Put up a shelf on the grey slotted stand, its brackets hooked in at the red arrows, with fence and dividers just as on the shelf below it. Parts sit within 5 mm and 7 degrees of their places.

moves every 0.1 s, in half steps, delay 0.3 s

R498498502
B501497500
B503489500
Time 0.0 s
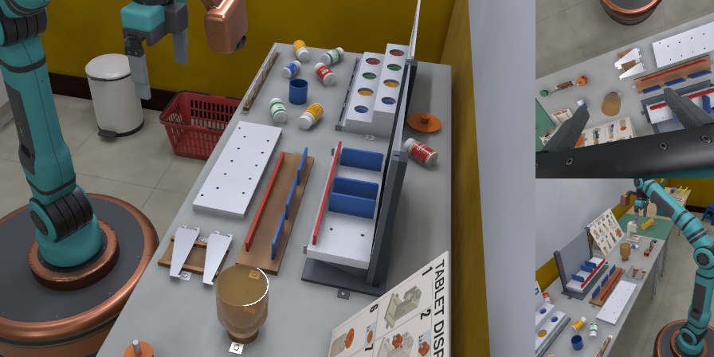C539 R460607440500600500535500594110

B507478500
B511466500
B514456500
B516448500
B518441500
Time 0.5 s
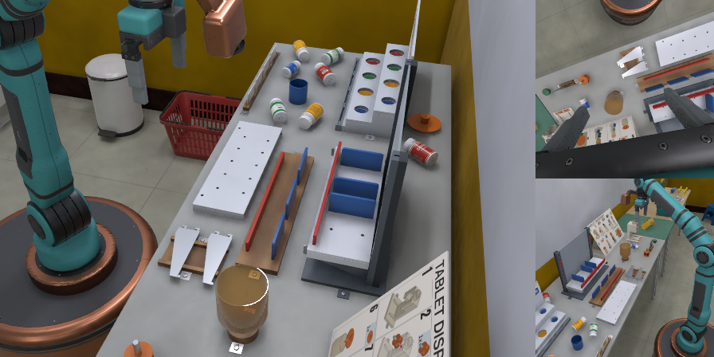C539 R459606435500600500535500594110

B520436500
B521434500
B521433500
B520435500
B519438500
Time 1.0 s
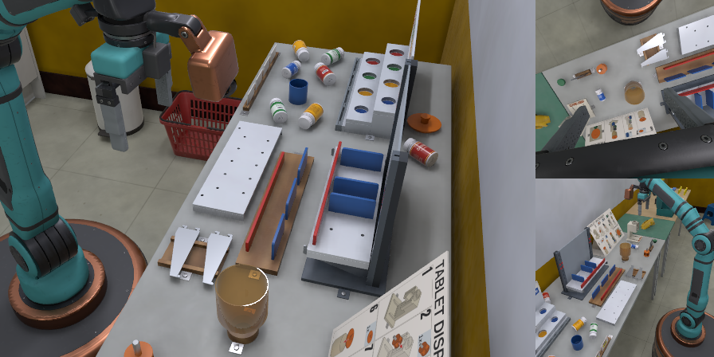C539 R458607404500600500535500594110

B517444500
B515452500
B512461500
B509472500
B505483500
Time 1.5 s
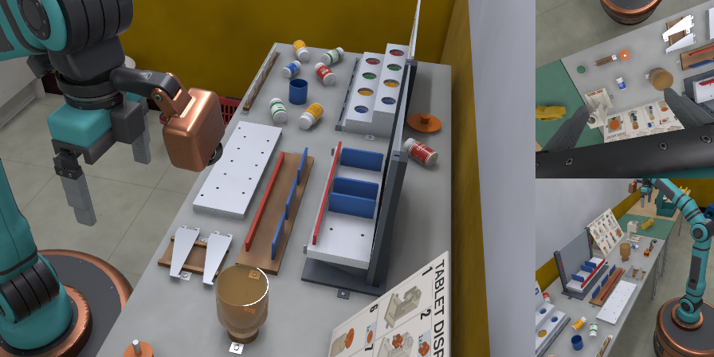C539 R456607371500600500535500594110

hold
hold
hold
hold
hold
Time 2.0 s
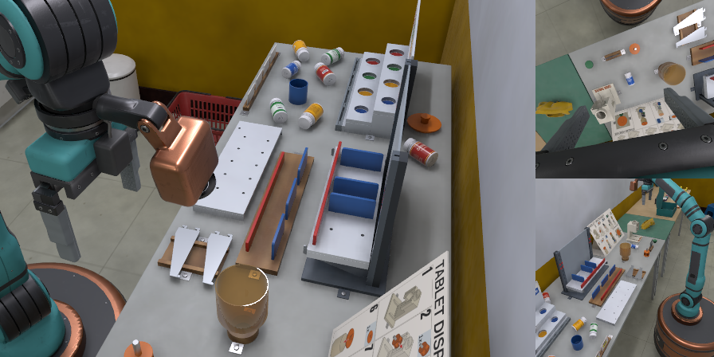C539 R455607360500600500535500594110

hold
hold
R498512514500494498460
R500528530503484496460
R500552553503472492460
R500570571506462489480
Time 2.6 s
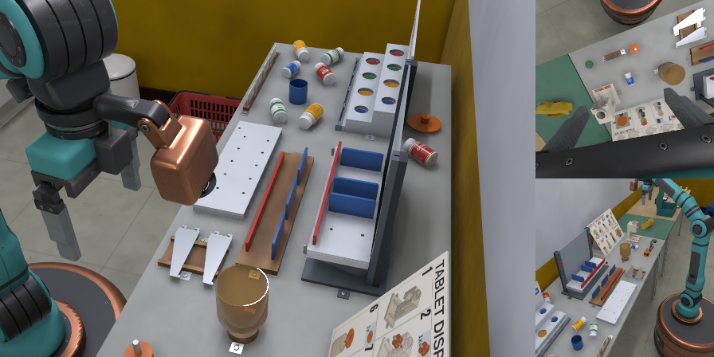C539 R455607360500600500535500594110

R500584583506456485500
R501590591508452485500
R500594593508450485500
R500594593508450485500
R500596593509450483500
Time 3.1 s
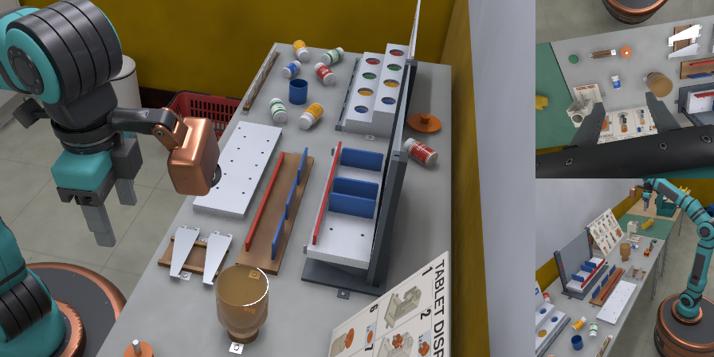C539 R455619372505600504513495599060

R500594593509450483500
R500594593509450483500
R500594593508450485500
R500594593508452485500
R498594593508452485500
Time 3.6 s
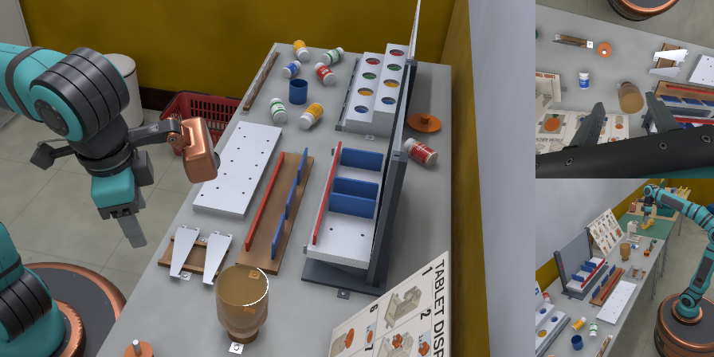C539 R456638390513598513478490597060

R498594593508452485500
R496594592510450485500
R496594592508450485500
R496592592508450485500
R498592593509450483500
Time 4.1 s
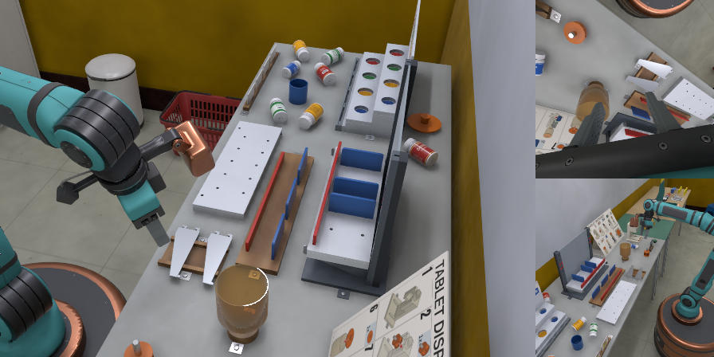C539 R456658408517596523445490583060

R496594592510450485500
R497594590510450485500
R496594592508450485500
R497592590508450485500
R495588586508452485500
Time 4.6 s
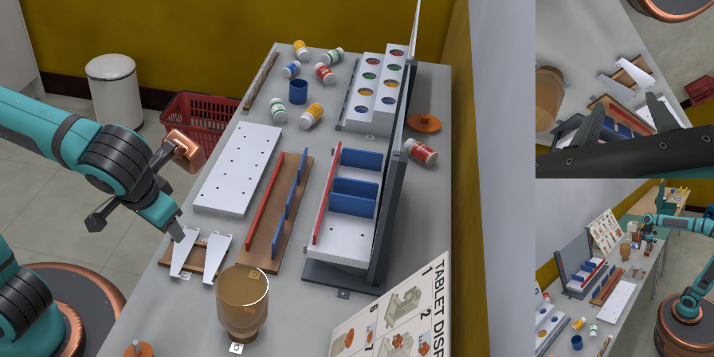C539 R456677427516592534419492559060

R497574572508460487500
R496558556505470491500
R497534536505482495500
hold
hold
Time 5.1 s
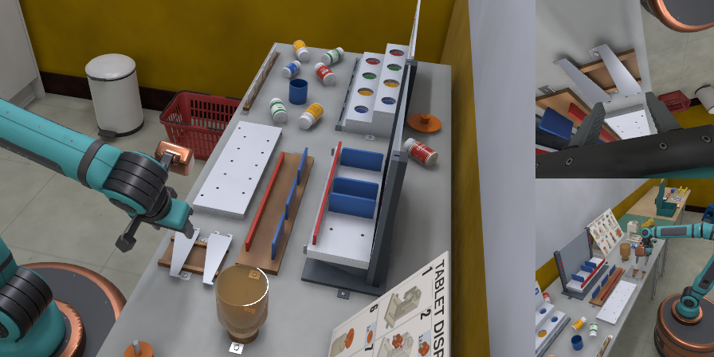C539 R456695444512589544404499529060

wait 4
R498496500
hold
hold
R499502508507500497500
R502506516515500496500
R504512525525500494500
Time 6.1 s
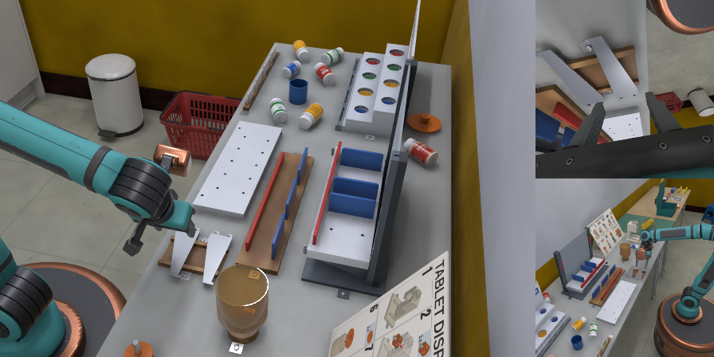C539 R455698447511588546403500524060

R507518531532500491500
R507524533538500490500
R507528533540500490500
R507530531542502490500
R508532529540502490500
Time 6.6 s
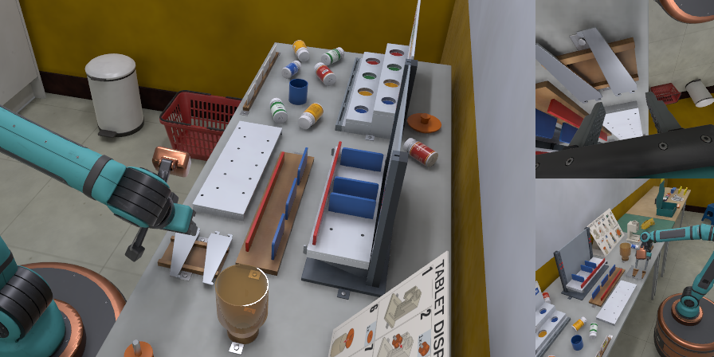C539 R456700450513582555403500524060

R504532525538502490500
R503532521534500491500
R502530516523500493500
R500530512
R501520508
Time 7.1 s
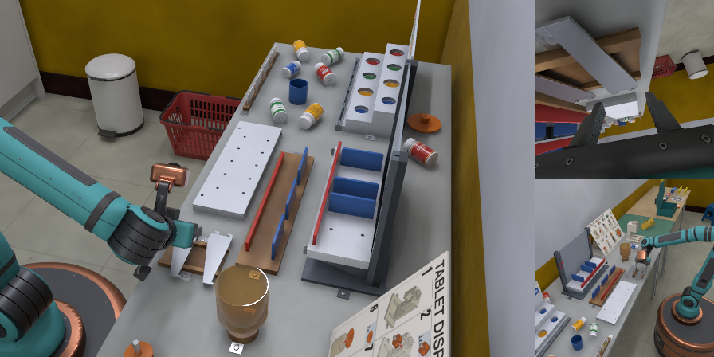C539 R458706456519563575403500524060

hold
hold
R498498500500500500460
R498498500500500500460
R498498500500500500460
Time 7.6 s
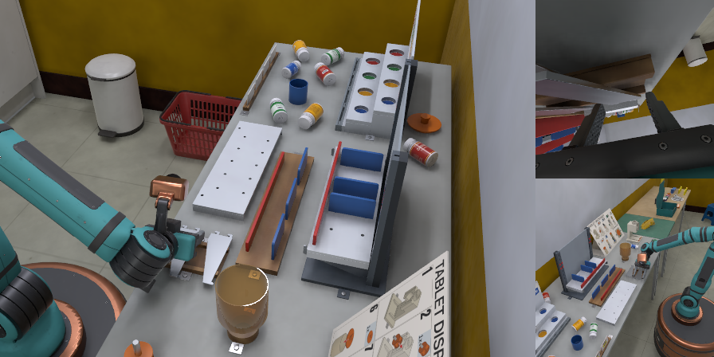C539 R458712459521554581403500525060

R498498500500500500490
R498498502500500500490
R498498502500500500490
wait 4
R500480500
R502460498498502500500
R517436496491508495500
R531424493481514489500
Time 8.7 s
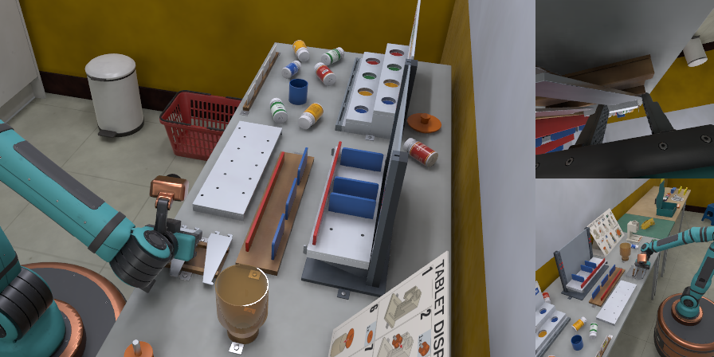C539 R458712459521554581403500525049

R550428487474520484500
R559440485468526481500
R565452481466528481500
R568458480465530479500
R568460480463530478500
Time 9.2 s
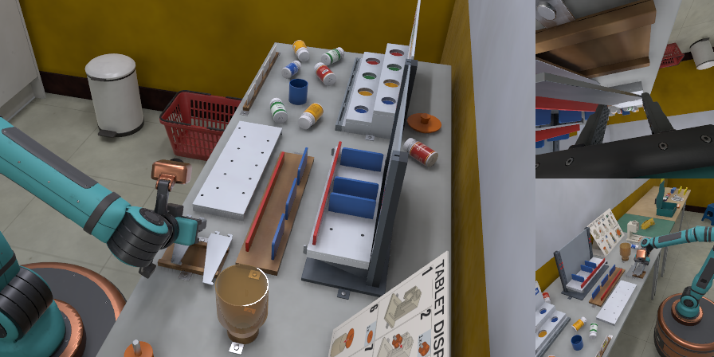C539 R462701458527560576405506530049

R568460478463530478500
R568460478463530478500
R566460478463530478500
R568460478463530478500
R566462478463530478500
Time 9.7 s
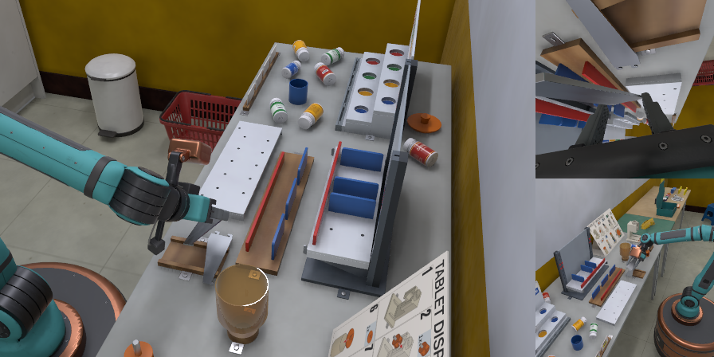C539 R476693454548570552414527543049

R566462478463530478500
R566460480463530478500
R562462481465528479500
R560462481467526479500
R555464482469524479500
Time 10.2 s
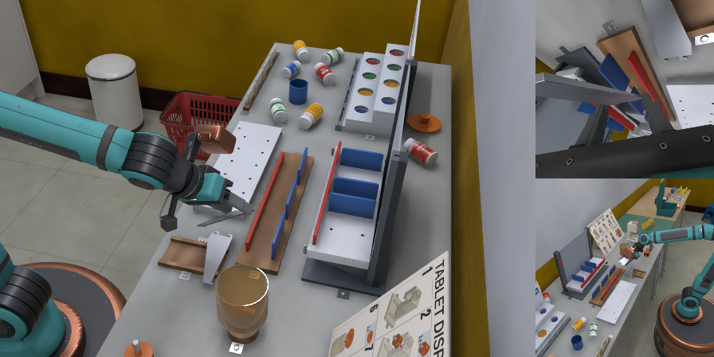C539 R490686449566572522429550550049

R555466482469524479500
R553466482469524479500
R553464482469524479500
R553462482469524479500
R558462480467526479500
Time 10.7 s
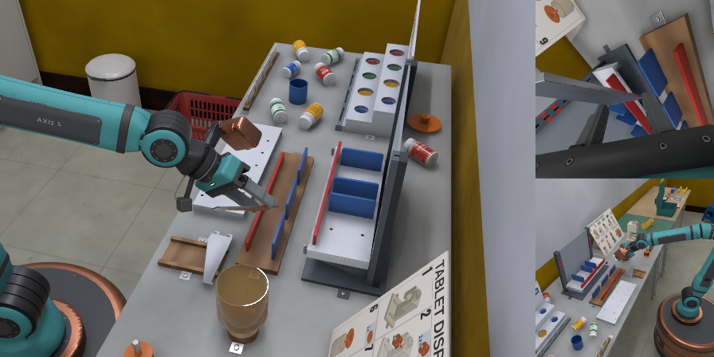C539 R502679445577564493446570548049

R560460479465528479500
R562456477463528476500
R564454477463528474500
R564456477463528474500
R564454479463528474500
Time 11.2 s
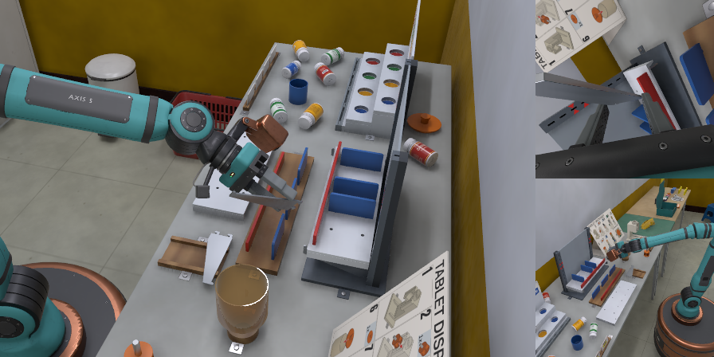C539 R513673441580549467464585538049

R562454479463528476500
R563456481463528476500
R570456478463528476500
R577460475467526479500
R576468477474520484500
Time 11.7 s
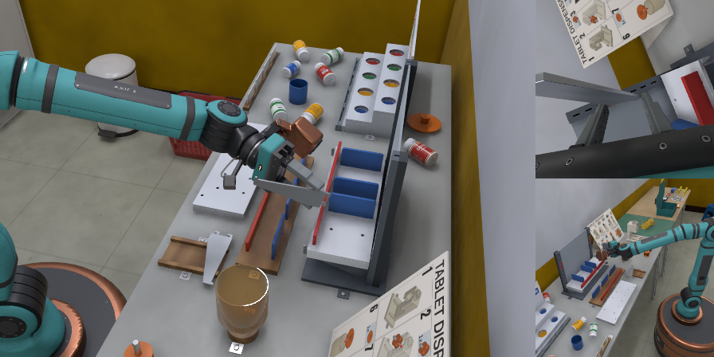C539 R528664436577522440486597519049

R566480480483512489500
R543488486
hold
hold
hold
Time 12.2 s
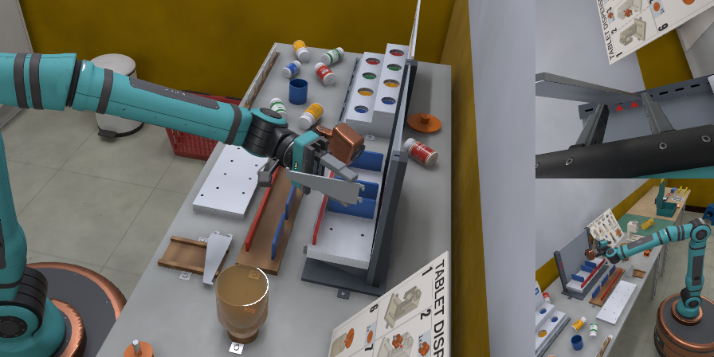C539 R541658433569502427499600502049

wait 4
R496498497
hold
hold
hold
R509500495
R517504492
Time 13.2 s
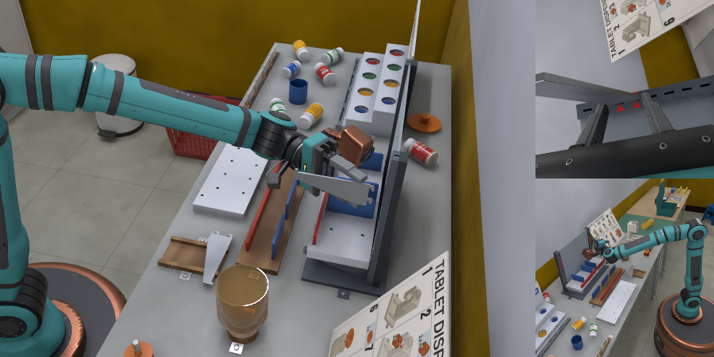C539 R544657432568500427500600500049

R522506491
R519504493
R511500496
R507496497
R503492496
R501488496
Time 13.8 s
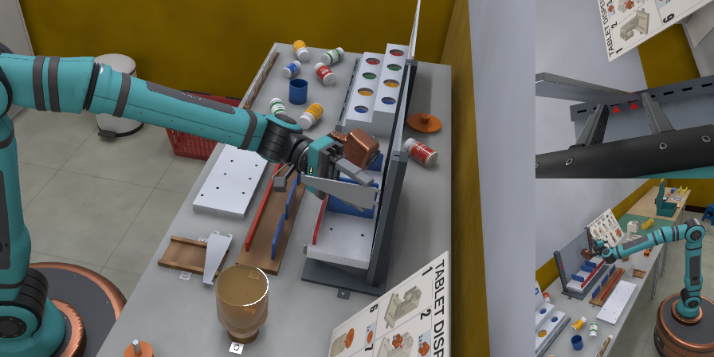C539 R547659431568500427500600500049

R500494498
R500500502
R500500502
R500494500
R498494498
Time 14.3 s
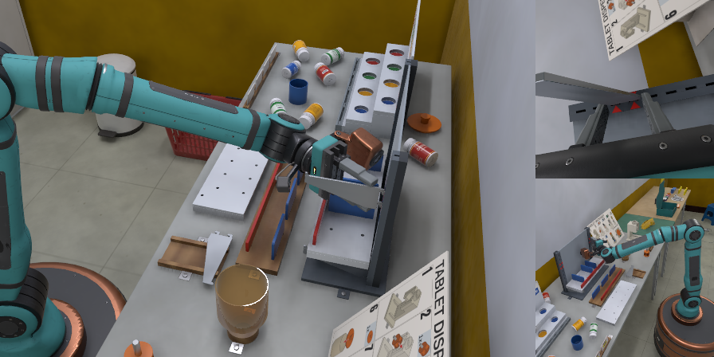C539 R549658430568500427500600500049

R499498496
hold
R501498496
hold
R498494498
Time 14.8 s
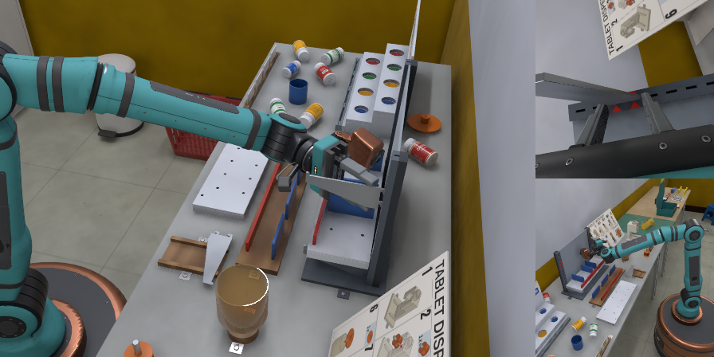C539 R549658430568500427500600500049

hold
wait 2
R500496498
R504496499498502498500
R507498497
R507500497
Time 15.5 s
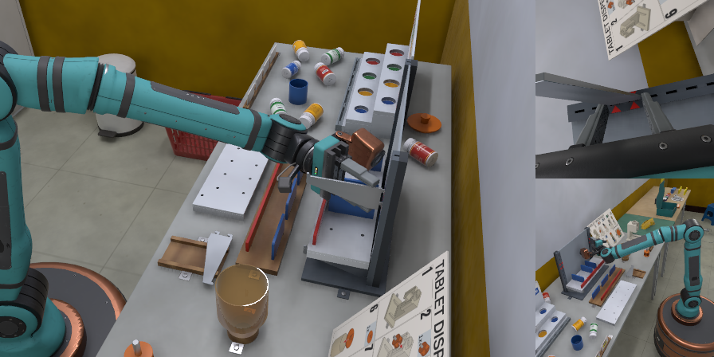C539 R549658430568500427500600500049

R502502498500500500500
R498504498
R498508500
R496510499
hold
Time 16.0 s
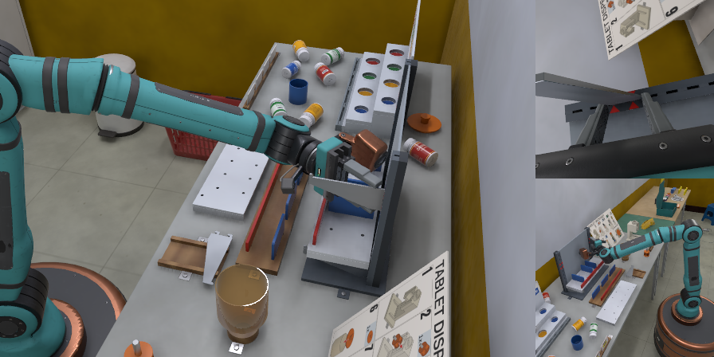C539 R551659430568499426501600500049

hold
hold
R498500498502500500511
hold
hold
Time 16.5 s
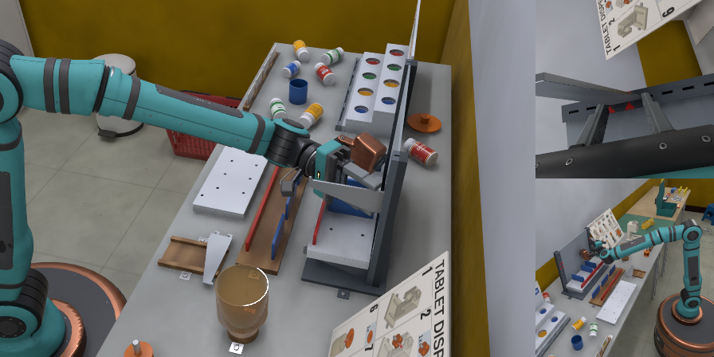C539 R551660430568499427501600500049

R496496499500500500500
R494496501
R484496514
R470498528
R448496547505496505500
R433496559511494510500
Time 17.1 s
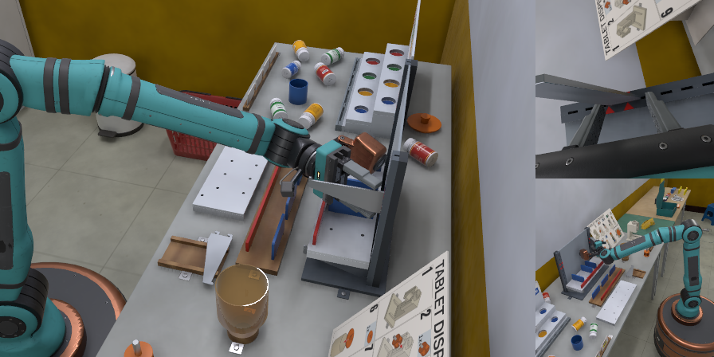C539 R550660430568499427501600500060

R423500557520488517500
R422504549527482522500
R428514538530478527500
R430522534532476531500
R433532530534476531500
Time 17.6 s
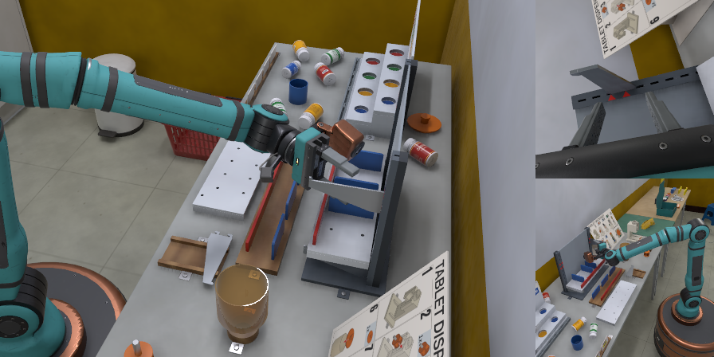C539 R540661440571508430495600506060

R431542530533476533500
R430544524533478533500
R430546520533476533500
R433544514533476533500
R434542510534476531500
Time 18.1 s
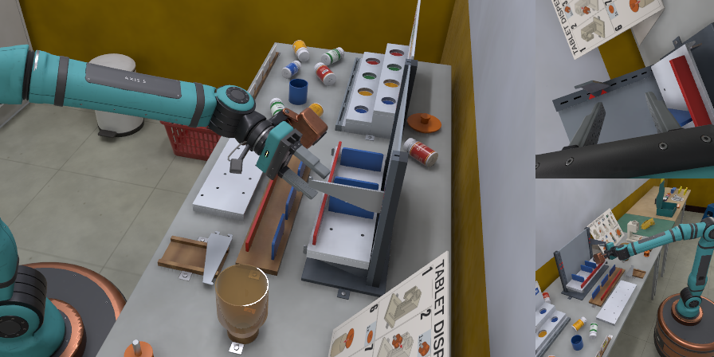C539 R526667446576537446472593524060

R433540504534478531500
R431542500534478531500
R432542496533478533500
R432540494533478533500
R432540492533478533500
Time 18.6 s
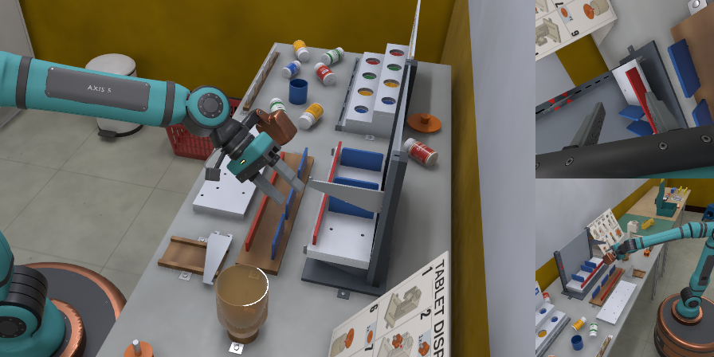C539 R513676448571563469448577537060

R432540492533476533500
R431540490533476533500
R431538490533476533500
R431538490533478533500
R430536492534478531500
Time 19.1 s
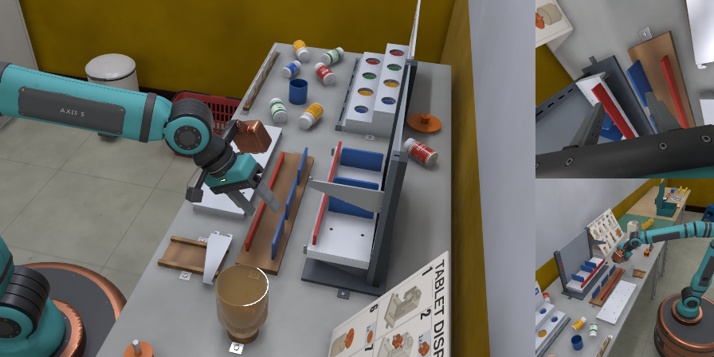C539 R499685447557582496427553542060

R428536491534478531500
R429534489533478533500
R429534487531478533500
R433534488531478533500
R441528489526482528500
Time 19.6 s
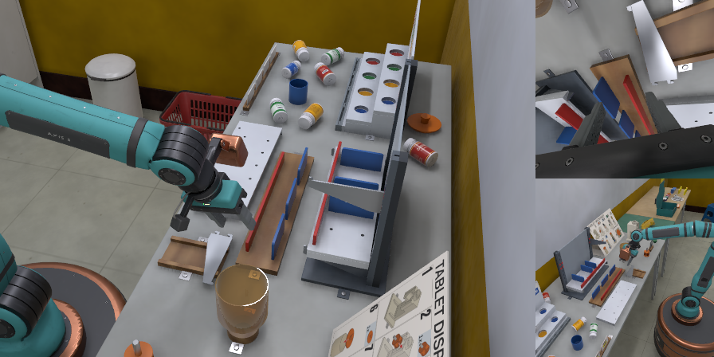C539 R486693445537590523412526538060

R453520493521486521500
R470512496512492514500
hold
hold
hold
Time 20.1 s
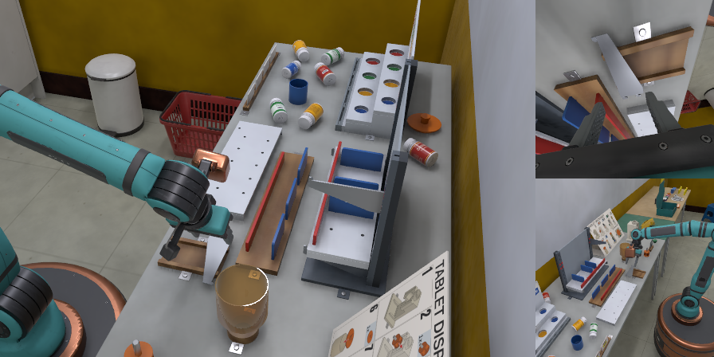C539 R474698442516589544404503529060

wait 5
R501500508504500499500
R504504517511500496500
R506512527519500495500
R507518533527500492500
R509524536532500491500
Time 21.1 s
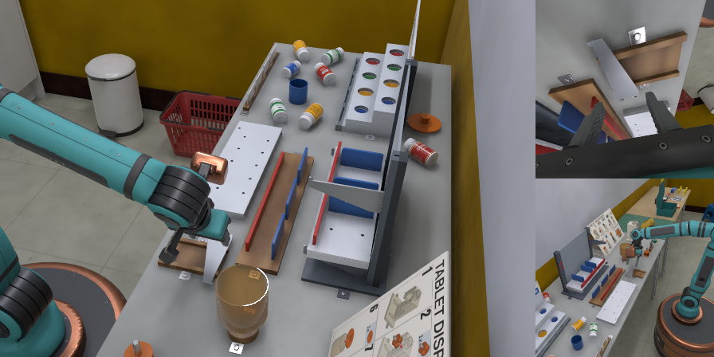C539 R473699442514588545404500528060

R509526536534500489500
R507530533536500489500
R505532531534500489500
R504532525530500490500
R503532519523500493500
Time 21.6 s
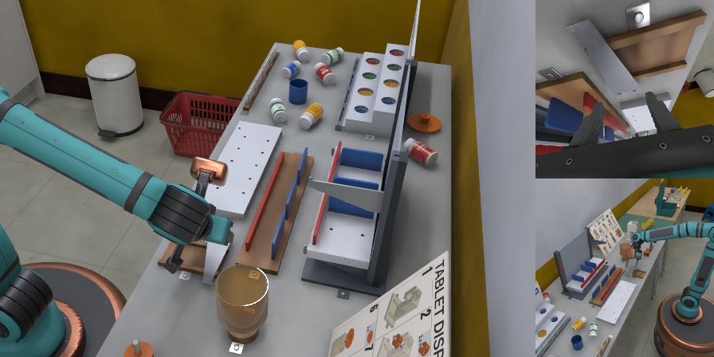C539 R475703449518578560404500528060

R502530512515500496500
R502526510
hold
hold
R498502502
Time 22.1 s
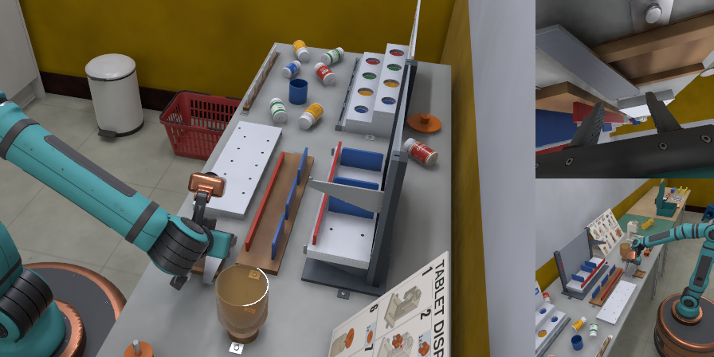C539 R476710453522564574404500528060

R498500500500500500460
R498500500500500500460
R498498500500500500460
R498498500500500500490
R498498500500500500490
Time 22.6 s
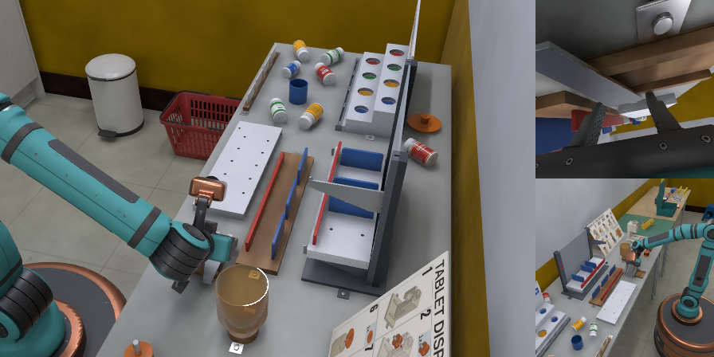C539 R477712454522563574404500528059

R498498500500500500490
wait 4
R500480502
R501460504
R514434514493506495500
R528422526483514489500
R545424539474522484500
R555438549468526481500
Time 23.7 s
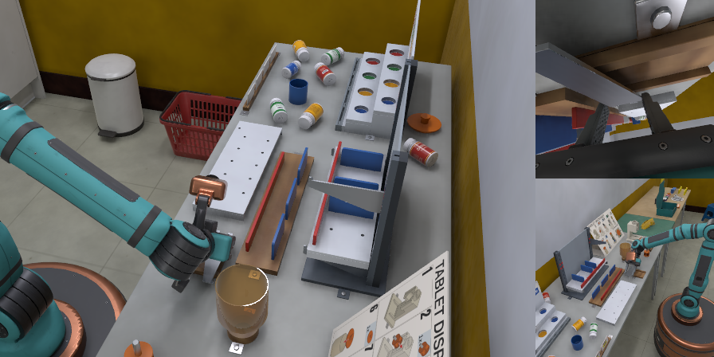C539 R477710454522563574404500528049

R563448552467528479500
R567456552465528479500
R567458552465528479500
R569458553463530476500
R569460553463530476500
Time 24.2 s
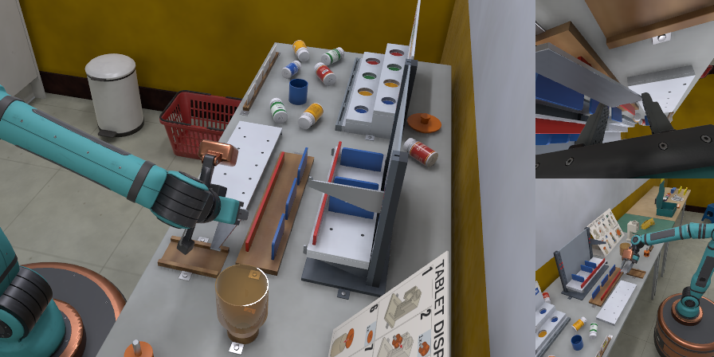C539 R485697462536572559409514539049

R569458553463530476500
R569460551465528477500
R569460551467526477500
R567460551467526479500
R565462550467526479500
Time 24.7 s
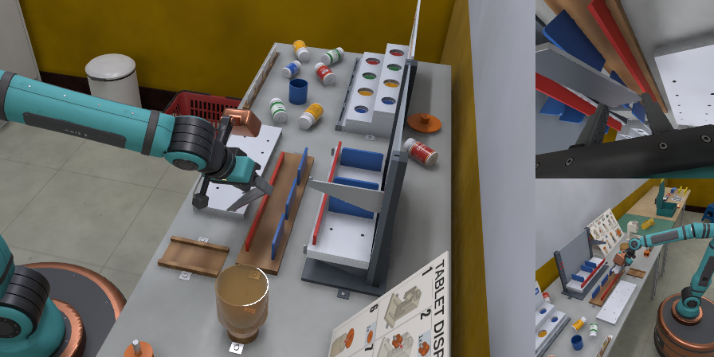C539 R499690472556577531422537550049

R565460550465528479500
R567460551465528477500
R567460551463528476500
R567458551463528476500
R568458549463528476500
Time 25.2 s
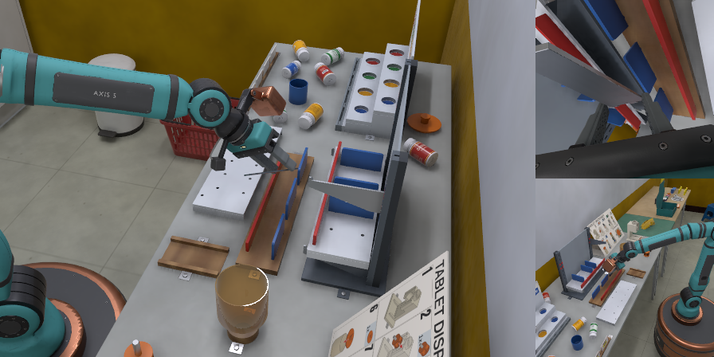C539 R513683481569572501438559551049

R567456551465528477500
R567456551465528477500
R565456550463530476500
R566458548463530476500
R568458549463530478500
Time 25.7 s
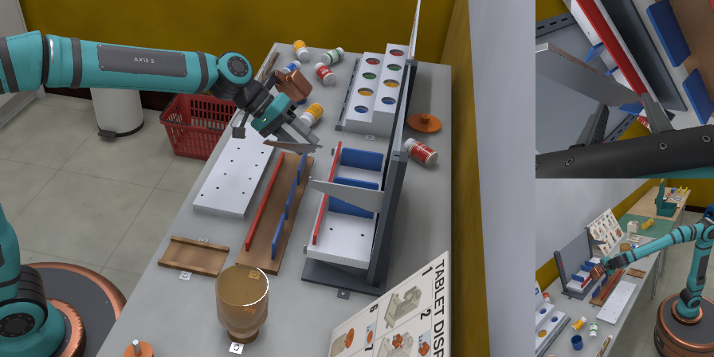C539 R527676492576558471457579544049

R568458549463528478500
R567458551463528478500
R565460550463528478500
R567460551463528478500
R574460547464528481500
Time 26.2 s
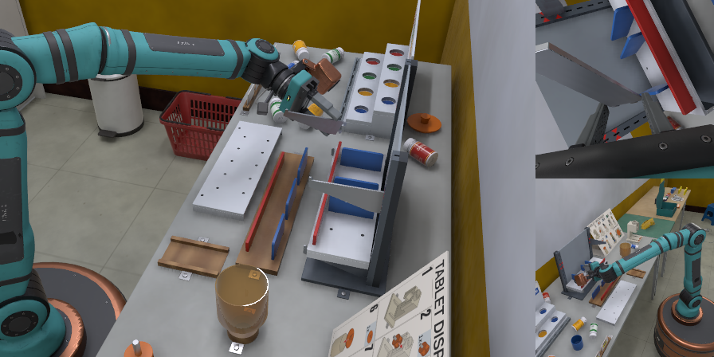C539 R541668502574536443478593530049

R580460544464528481500
R580468530472522484500
R573478513481514489500
R549486499
R525490496496502497500
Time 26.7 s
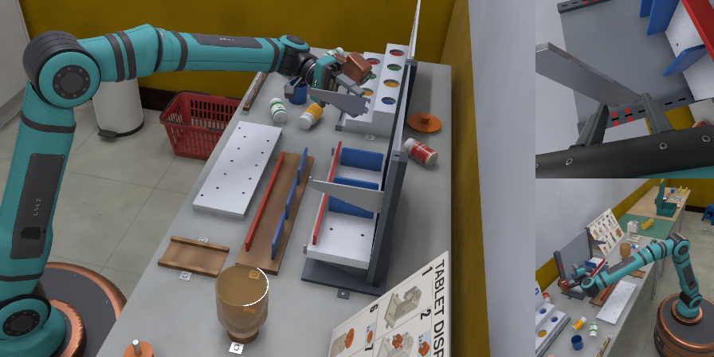C539 R555660512565510424495600508049

hold
hold
hold
hold
hold
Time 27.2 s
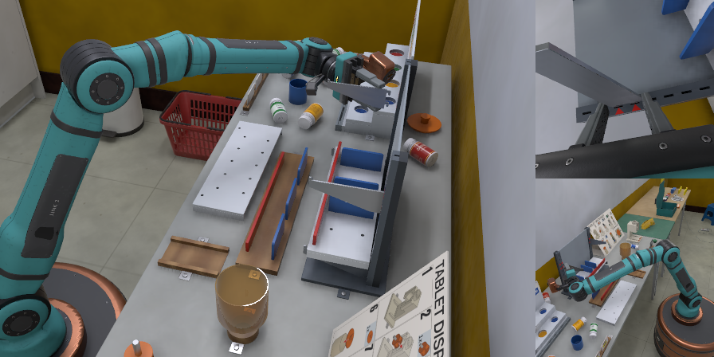C539 R565658514560500420500600500049

hold
R496496497
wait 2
R507498493
R516498490498500500500
R520498489
R518498491
R511498494
R507498495
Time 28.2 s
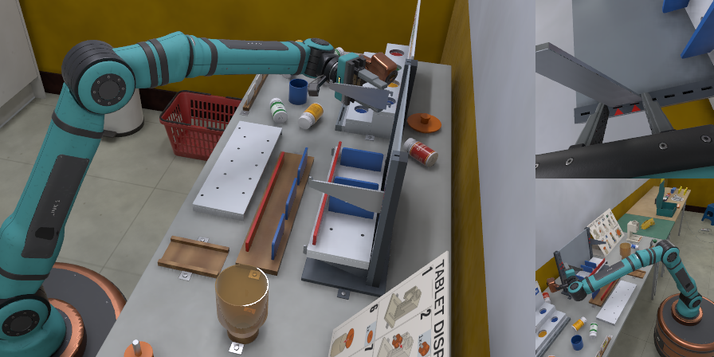C539 R567658513560500420500600500049

R503492496
R501490496
R500492500500500500500
R502498502
R502498502
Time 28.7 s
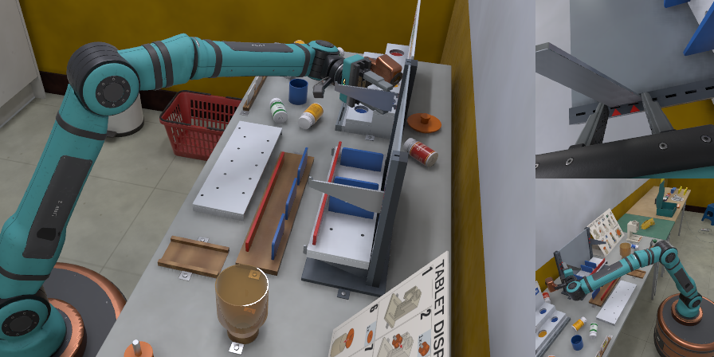C539 R569658512560500420500600500049

R502496500
R501496496
R497498495
R497498495
R499496496
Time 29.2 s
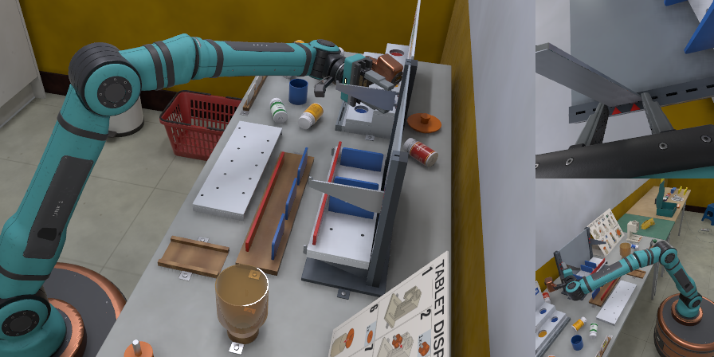C539 R570658512560499420500600500049

hold
hold
R498494498
hold
hold
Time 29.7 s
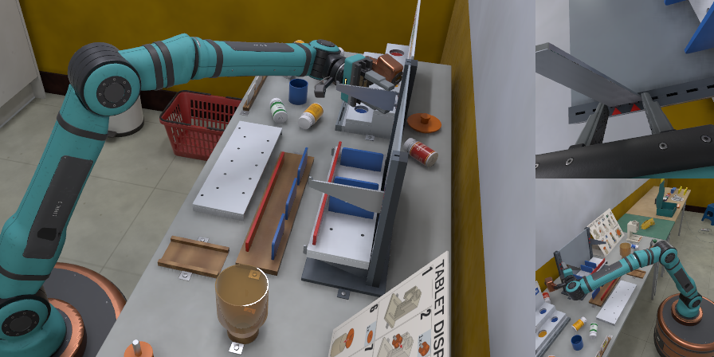C539 R570658512560500420500600500049

R501496496
R505496495
R507496495
R505498495
R503502496
R499504496
R498508498
R496510497
